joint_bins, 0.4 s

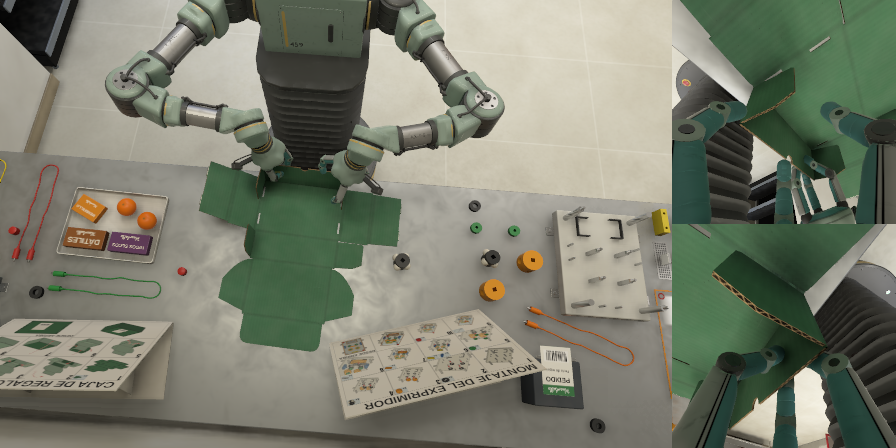R joints 95 33 -97 120 116 -85 -68, 418 -68 57, 1 21 -98, -100 3 -1, 0, tips 0 -7 145, 6 6 145, -5 6 146. L joints 94 37 -87 109 128 -96 -85, 467 98 113, 0 -26 -97, 99 -10 3, 86, tips 0 51 147, 44 -26 146, -44 -25 147. Torso joints 330. Base. Camera 912 102 1149, -30 0 -95, -7 100 2

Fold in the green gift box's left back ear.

140 129 130 130 142 124 130 30 128 128 128 128 128 128 128 128 128 101 122 160 47 139 112 9 155 128 128 128 128 128 128 128 128 128 128 128 128 128
